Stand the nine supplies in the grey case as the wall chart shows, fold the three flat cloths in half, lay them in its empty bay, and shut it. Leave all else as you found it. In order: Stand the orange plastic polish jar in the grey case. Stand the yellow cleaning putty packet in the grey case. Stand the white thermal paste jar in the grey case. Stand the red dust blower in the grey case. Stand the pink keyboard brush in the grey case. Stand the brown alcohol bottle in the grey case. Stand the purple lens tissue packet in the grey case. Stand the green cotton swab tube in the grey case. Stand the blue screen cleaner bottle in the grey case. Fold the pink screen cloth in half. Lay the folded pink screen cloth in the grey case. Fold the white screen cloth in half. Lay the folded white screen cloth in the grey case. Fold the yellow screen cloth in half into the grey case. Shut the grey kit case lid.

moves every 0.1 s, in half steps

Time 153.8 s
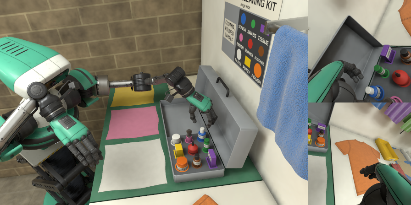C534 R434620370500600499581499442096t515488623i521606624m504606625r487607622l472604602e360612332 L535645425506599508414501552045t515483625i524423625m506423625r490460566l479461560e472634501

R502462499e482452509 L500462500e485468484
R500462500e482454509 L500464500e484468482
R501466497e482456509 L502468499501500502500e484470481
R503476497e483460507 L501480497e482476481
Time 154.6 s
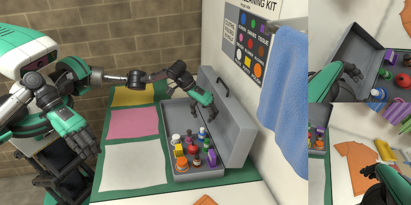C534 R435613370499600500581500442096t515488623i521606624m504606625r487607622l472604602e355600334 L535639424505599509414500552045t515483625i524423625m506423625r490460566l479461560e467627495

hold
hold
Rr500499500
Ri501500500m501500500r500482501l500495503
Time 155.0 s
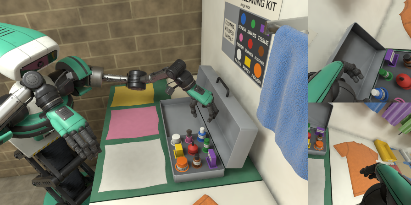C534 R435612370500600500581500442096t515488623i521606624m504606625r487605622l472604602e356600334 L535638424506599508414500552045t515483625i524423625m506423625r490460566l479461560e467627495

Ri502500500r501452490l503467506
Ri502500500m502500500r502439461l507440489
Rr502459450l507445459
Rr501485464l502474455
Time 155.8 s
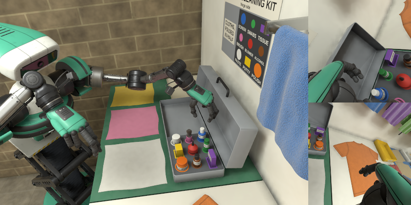C534 R435612370500600500581500442096t515489623i523602625m506605625r490540566l479539560e356600334 L535638424506599508414500552047t515484625i524422625m506422625r490460566l479461560e467627495

R501512514500498500500t500511501i500486501m500488500e500496500 L477500507501502502500m500495500
R504522522500496500500t500513501i501488500m500488500e498490501 L464502512499504503500
R507528528500496500500t500512500i501489500m500488500e503494501 L452502515498506501500
R508536536500494500500t500512500i500496500m500488500 L437500521496508501500
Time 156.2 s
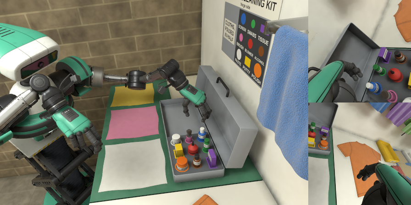C534 R436617374499600500583500444067t515505625i524585626m506589625r490540566l479539560e356599335 L527639427506600507416501554055t515488625i524418625m506418625r490460566l479461560e466630500

R510542541500492500500t500505500i500496500m500495500 L427502522497510503500
R511546545500492500500t500504500m500496500 L423502524497510503500
R510546546502494499500t500506500i500496500m500497500l500500499 L424506526497510503500
R510546546502494499500t499500500i500499500m500498500 L424510526498510505500e480506559
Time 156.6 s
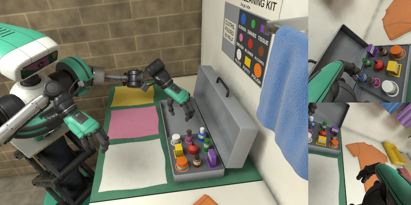C534 R439627383499600500586501448055t515512625i524582626m506582625r490540566l479539559e361602336 L511640432505600505420501560055t515488625i524418625m506418625r490460566l479461560e463634512

R510546546499492498500t500503500i500498500m500498500 L424514526498510505500
R511546545499492498500t500499500i500501500m501500500 L425516528497510503500
R511548545500492500500 L426522529497510503500
R511546545500492500500i500501500m500501500l500500501 L427524529498510505500
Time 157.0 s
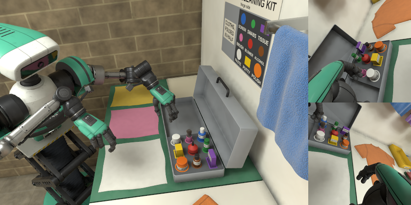C534 R441637393500600499588500453056t515512625i524582626m507582625r490540566l479539559e366605338 L496644438503600502424501566055t515488625i524418625m506418625r490460566l479461560e458634525

R510546546500492500500 L427524529500510504500
R509546544502494499500 L430524530499510503500
R511546543502494499500 L430524530497510503500
R509542539500494500500 L435522526497508503500
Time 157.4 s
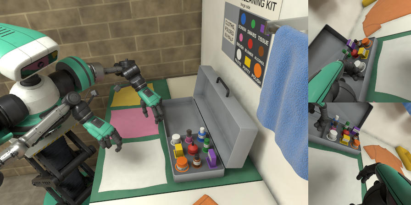C534 R444647402500600500591500458056t515511625i524582626m506583625r490540566l478539560e372609341 L481649444502600501429501571055t515488625i524418625m506418625r490460566l479461560e451628539

R507536534500494500500 L444518522499508503500e465420557
R506528526 L459514516499506503500e469408547
R505518517499496498500 L470510512499504503500e476408533
R502510510 L483506505
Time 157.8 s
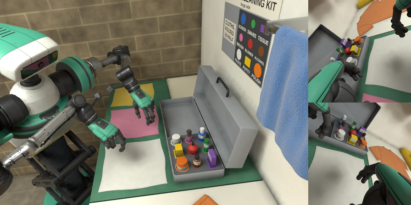C534 R445652407500600499592500460056t515511625i524582626m506583625r490540566l478539560e376612344 L473652447501600500432500573055t515488625i524418625m506418625r490460566l479461560e444611549

hold
L498500501
hold
hold
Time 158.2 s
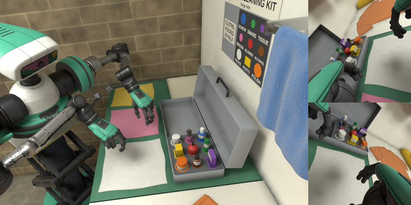C534 R445652407500600499592499461056t515511625i524582626m506583625r490540566l478539560e376612344 L473652447500600500432500573055t515488625i524418625m506418625r490460566l479461560e443608549

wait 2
L500500500500502500500
L499500496
L497498493500504500500
L496498491501504497500e513568489
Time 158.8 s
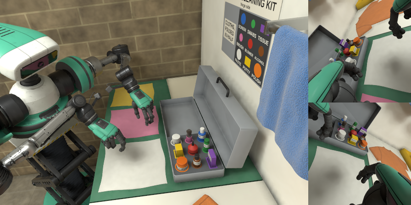C534 R445652407500600499592499461056t515511625i524582626m506583625r490540566l478539560e376612344 L473652446500600500433500574055t515488625i524418625m506418625r490460566l479461560e444611549

L498496494e510590483
L500500500500500500500e503598480
L503500507500498500500e494586481
L503504512501496502500e492570484
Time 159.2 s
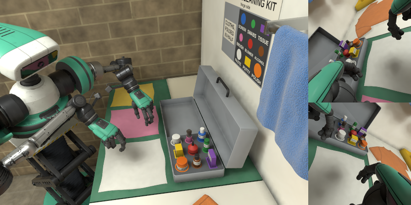C534 R445652407500600499592499461056t515511625i524582626m506583625r490540566l478539560e376611344 L473652446501600500433501575055t515488625i524418625m506418625r490460566l479461560e445629545

L502502510501496502500e494544490
hold
hold
hold
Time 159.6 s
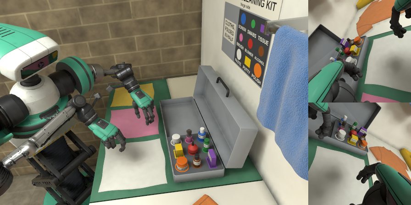C534 R445652407500600499592499461056t515511625i524582626m506583625r490540566l478539560e376612344 L473652447500600500432500573055t515488625i524418625m506418625r490460566l479461560e444635544

B500499503
B501497511
L500500500 B502494524
B503490537
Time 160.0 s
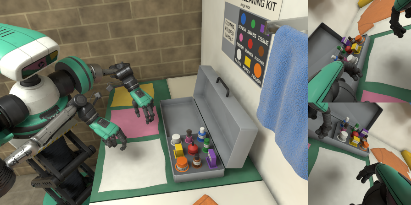C534 R446652409500600499593499464056t515511625i524582626m506583625r490540566l478539560e380612344 L473652450500600500430500571055t515488625i524418625m506418625r490460566l479461560e441635546

B504487549
B505484559
B506482567
B507480574
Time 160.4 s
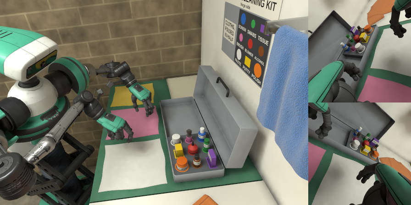C534 R451652419500600499598499479056t515511625i524582626m506583625r490540566l478539560e396612344 L471652464500600500419500559055t515488625i524418625m506418625r490460566l479461560e424635553

B507479578
B507479580
B507479580
B507480578
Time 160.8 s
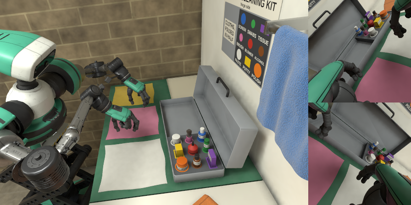C534 R455652434501600500600499502056t515511625i524582626m506583625r490540566l478539560e419612349 L465652482500600500408500539055t515488625i524418625m506418625r490460566l479461560e398635559

B506481573
B506482565
B505484556
B504488545
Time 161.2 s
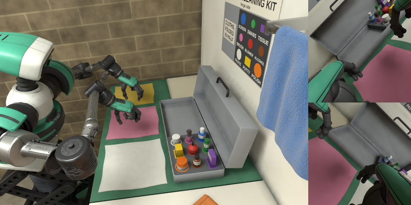C534 R456652447501600500598499521056t515511625i524582626m506583625r490540566l478539560e436612357 L456652496500600500402500521055t515488625i524418625m506418625r490460566l479461560e377635559

R500500500501500502500 B502492533
B501495521
hold
hold
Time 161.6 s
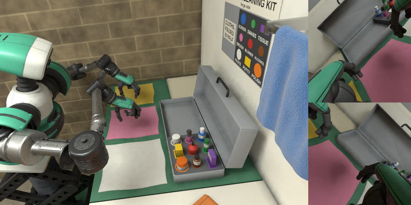C534 R456652453500600500596500528056t515511625i524582626m506583625r490540566l478539560e442612361 L452652501500600500401500514055t515488625i524418625m506418625r490460566l479461560e369635558

hold
hold
R500510500502504499500t500502500i500497500m500497500 L501510502498498501500t500499500
R499522498504508500500t500506500l501500499 L501522502496494500500t500494499i500503500m500502499r500500499l500500499
R499536498507512502500t500502500i500498500m500498500l501500500 L501536504493490498500t500498500i500502500m500502500r500499500l501500500
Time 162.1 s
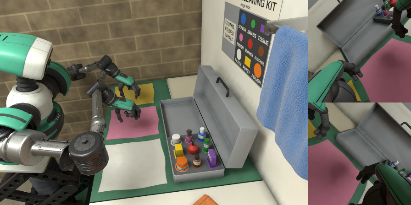C534 R456654452500600501597500525052t515514625i524580626m506580625r490540566l478539560e442613360 L452655501500600499401500512053t515486624i524418625m506418625r490460566l479461560e368636558

R501544497509514501500t500506499i500497499m500497499l500500499 L503544503491488499500t500497500i500502500m500502500
R501550497509516501500t500499500i500500499m500499500l500500501 L503550503491488499500t500502500r500500501
R501550497509516501500i500501500m500501500l501500500 L503550503491488499500
R500552500506510500500l501500500 L503550503
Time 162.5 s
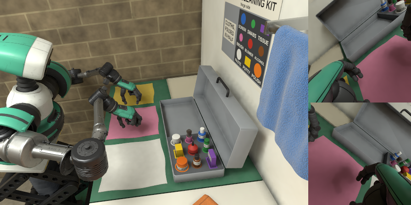C534 R456664452500600508599499514049t515515624i524579625m506579625r490540566l479539560e441619359 L453664502501600492400501504051t515486624i524420625m506420625r490460566l479461560e363642555

R500548500m500501500 L503548501498496501500
R500540500500502500500 L500540500500498500500
R499528498 L498530501
R498516501 L498516501
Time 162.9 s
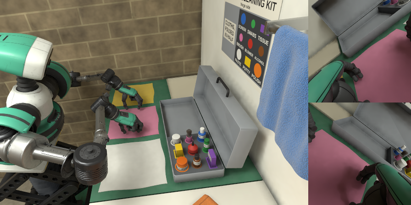C534 R456673452500600509599499512051t515514625i524580625m506580625r490540566l479539560e441623360 L454673502501600491400501502051t515486624i524420625m506420625r490460566l479461560e360645553

hold
R500500500
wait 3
R500500500 L500500500
R500504500 L500502500
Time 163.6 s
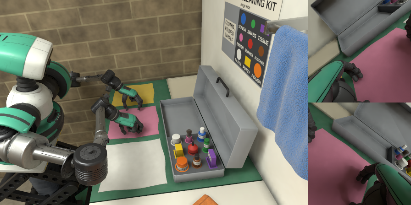C534 R456674452500600509599499512051t515514625i524580625m506580625r490540566l479539560e441623360 L453674502501600491400501502051t515486624i524420625m506420625r490460566l479461560e359646553

R500506500 L499506498
R498506501 L499508498
R498506501 L499506498
R500506500 L500506500
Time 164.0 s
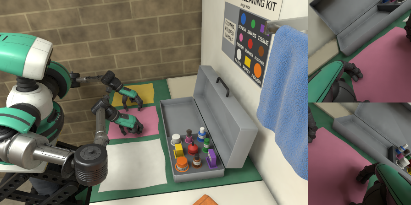C534 R456675452500600509599499512051t515514625i524580625m506580625r490540566l479539560e441624360 L453675502501600491400501502051t515486624i524420625m506420625r490460566l479461560e359646553

R500506500 L500506500
R500508500 L500506500
L500506500
R500508500
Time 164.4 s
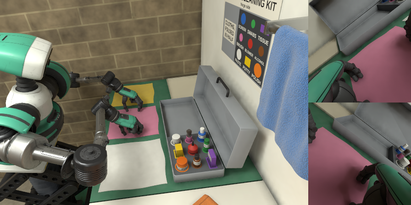C534 R456675452500600509599499512051t515514624i524580625m506580625r490540566l479539560e440624360 L453676502501600491400501502051t515486624i524420625m506420625r490460566l479461560e359646553

L502506499
Rm500500501
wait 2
L500506500500500500500
L500506500499500503500t501499501
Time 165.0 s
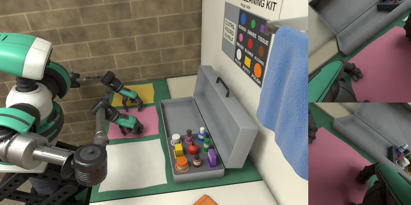C534 R456675452500600509599499512051t515514625i524580625m506579625r490540566l479539560e441624360 L453676502501600491400501502051t514486624i524420625m506420625r490460566l479461560e359646553

R500506500499500503500 L502506499500500504500
Lm501500501
Rm500501501 L500506500t502500500
Lt502499500
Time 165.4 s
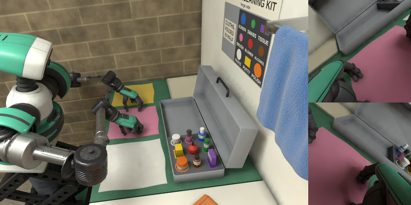C534 R456675452500600509599499512051t515514625i524580625m506579625r490540566l479539560e441624360 L454676502499600492400499502051t515487625i524420625m507421625r490460566l479461560e360646553

Lm500499501
L499504498
Rt501500499
Lm500499501
hold
Lm500498501
Rt499500501m501502501 Lt500499499
R500508500501500502500t499505501i500495500m500495500 L500506500t499495499i500505500m500505500
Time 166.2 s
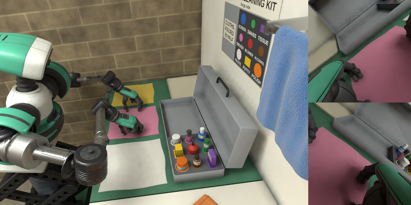C534 R456675452500600509599499512051t515514624i524580625m506579625r490540566l479539560e441624360 L454676502499600492400500502051t516486625i524420625m506421625r490460566l479461560e360646553

L500506500500500500500t499495500
Ri500495500 Lt499496500i500505500m500505500
Ri500495500m500499500 L497508499t500496500i500505500m500505500
Rt500505500i500495500 Li500505500m500501500
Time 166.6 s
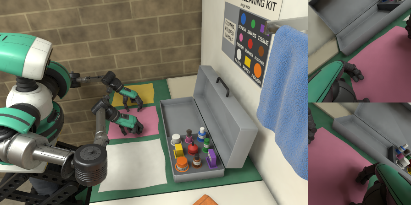C534 R456675452500600509599499512047t515514625i524574625m506579625r490540566l479539560e441624360 L454676502500600492400501502043t515482624i524426625m506422626r490460566l479461560e360646553

Ri500495500 Li500505500
Rt500506499i500495500m501500500 Lt500495500i500505500
R500508500i500495500 Li500505500m500501500
Rt500501499i500495500 L500506500t500495500i500505500m500501500
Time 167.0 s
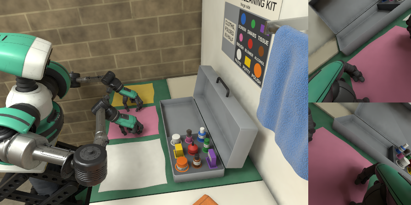C534 R456675452500600509599499512042t515516624i524567625m506580625r490540566l479539560e441624360 L453676502500600492400500502039t515481625i524433625m506421625r490460566l479461560e360646553

Ri500495500m500500501 Lt500494500i500505500m500501500
Ri500495500 Li500505500m500501500
Ri500495500 L500508500t500499500i500505500
Ri500495500 Li500505500
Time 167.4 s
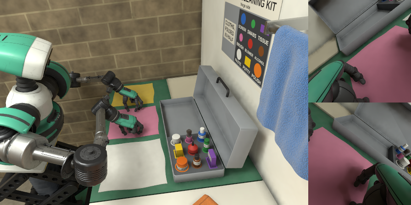C534 R456675452500600509599499512040t515516624i524561625m506580625r490540566l479539560e441624360 L453676502500600492400500502036t515480625i524439625m506420625r490460566l479461560e360646553

Ri500495500 Li500505500m500501500
R500508500i500494500 Li500506500
Ri500494500 L500506500i500506500
Ri500494500 Li500506500
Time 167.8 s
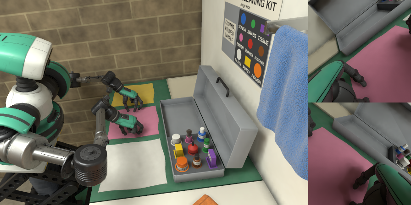C534 R456676452500600509599499512036t515515624i524554626m506579625r490540566l479539560e441624360 L453676502500600492400500502032t515481625i524446626m506420625r490460566l479461560e360646553

R498510501i500494499m500501500 Li500506499
Rt500503500i499497499m500499500 L500508500t500496499i499503499
R500508500t500508500i499498499m500497500l500500499 Lt500491499i499502499m500503500r500500499l500500499
R500508500t500511499i499497499m500495500r500500497l500500497 Lt501487498i498503499m500506499r500500497l500500497
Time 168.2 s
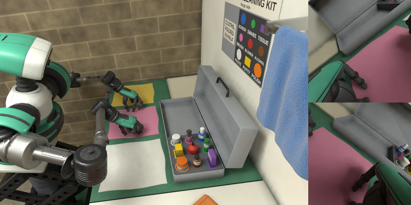C534 R456676452500600509599499512033t515516624i523549625m506580625r490540566l479539559e441624360 L453676502500600492400500502029t515480625i523452625m506420625r490460566l479461560e360646553

Rt500512499m500494500 Lt501487498
Rt500510499i499497499m500493500r500500497l501501497 Lt501489498i499503499m500506499r500500497l501500497
Rt500506499i499497499m500493500r500500497l501501497 L500506500t500493499i500503499m500506500r500500497
Rt500505500i499497499m500493500 Lt500496499m500506500r500500497l500500498
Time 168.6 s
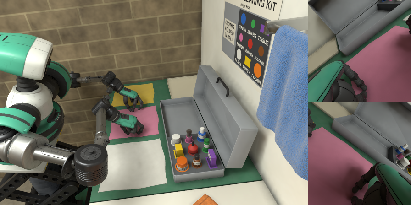C534 R457676452501600509599498512019t515528623i522545624m506577625r490540562l479540555e441624360 L454676502500600492400500502013t516467623i522455624m506423624r490460562l480461556e360646553

Rr500501497l500500498 L497506499t500497499i500502499r500500497l500500498
Rt500503499i500498499m500492499r500501497l500500498 L497508499t500497499i499503498m500507499r500500497l500500498
Rt500503499m500491499l500500498 Li499503499l500499498
Rr500501498l500501498 Lr500499498l500499498
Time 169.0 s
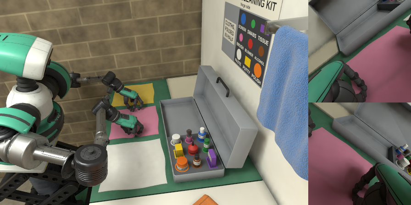C534 R457676452501600509599498512013t515532623i522543623m507575625r490541558l479540553e441624360 L454676502501600492400501502011t515466622i523456623m507425624r491460559l479460553e360646553

hold
Rr500501499l500501499 Lt500497500r499499498l500499499
Rr500501499l500501499 Lr499499499l500499499
Lt501496499
R494506500499500503500t501500500i500502501m499495500l500500501 L494502500t500499500i500499500
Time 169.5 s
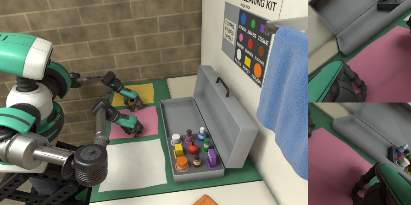C534 R457676452501600509599498512012t515532623i523543623m507574625r490542556l478542551e441624360 L454676502501600492400501502009t515465623i523456624m507426624r490459557l478459551e360646553

R491500499497500503500t500493501i503515504m500499500r500498502l501498502 L492496501501502504500t500508501i504484504m499501501r500500502l500500502
R490498497t500485502i502530504m500504501r500498507l500499504 L492492501t500518502i503472503m500495501r500501506l500501504
R493498498496500501500t499483502i501530501m500506501r500499505l500499505 Lt500520502i502467502m500493501l501502507
R497498499498500501500i499521499m500506500r500500503 Lt500513500i499483499
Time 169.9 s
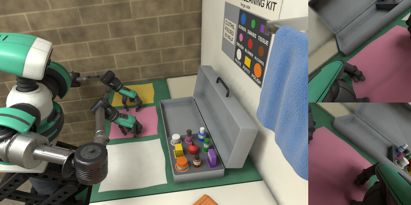C534 R455675452500600507599499512044t515517625i524572627m507579626r490540562l478540556e441624360 L453675502499600492400499503045t515483625i526425627m507422625r490460562l479461557e360645553

Rt500495500i499514498m500503500r500500502 Li498491498r500500502l500501504
Ri499505499r500500502l501500502 Lm500499500r500500502
Rm500499500r500500502 Lt500501500r500500502l500500501
Rr500500502 Lr500500502
Rr500500502l500500501
Rl500499501
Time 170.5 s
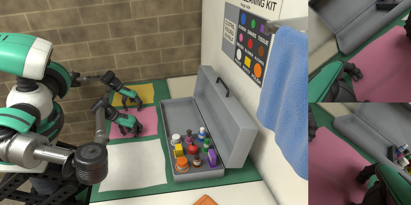C534 R455675452499600507599500512051t515514624i523580626m507580625r490540566l479540559e441623361 L453675502499600492400499503051t515486624i524420625m507420625r490460566l478461560e360645553

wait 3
R500502500
R500506500 L500504500
R500508500 L500506500
R498510501 L500508500
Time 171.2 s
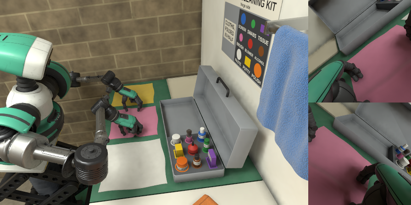C534 R455675452500600507599499512051t515514624i523580626m506579625r490540566l479539559e441624361 L453676502499600492400499503051t515486624i524420625m507420625r490460566l478461560e360646553

Rm500501500 L499508498
L499510498
R500508500
Rm500500501
hold
L500508500
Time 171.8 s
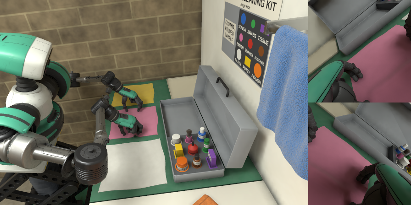C534 R455675452500600507599499512051t515514624i523580626m506580625r490540566l479539559e441624361 L453676502500600493400500503051t515487624i524420625m506420625r490460566l478461560e360646553

hold
Lt501499501
Lm500499501
L500506500
Rt500499500m500501501
hold
Rt501499500 Lt501499500
hold
Lt501499499
Rt500505500i500495500m500496501 Lt500495499i500505500m500505500
hold
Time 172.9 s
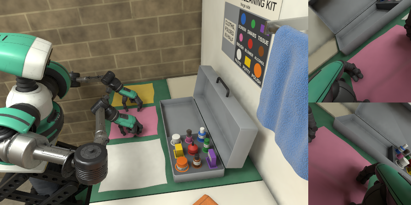C534 R455675452500600507599499512049t515515624i523577626m506579625r490540566l479539559e441624361 L453676502500600493400500503047t515484624i524423625m506421625r490460566l478461560e360646553

Ri500495500m500495500 Lt500495500i500505500
Rt500504500i500495500m500495500 L497508499t500496500i500505500m500500501
Rt500504500i500495500m500499500 Li500505500
Ri500495500 Lt500496500i500505500
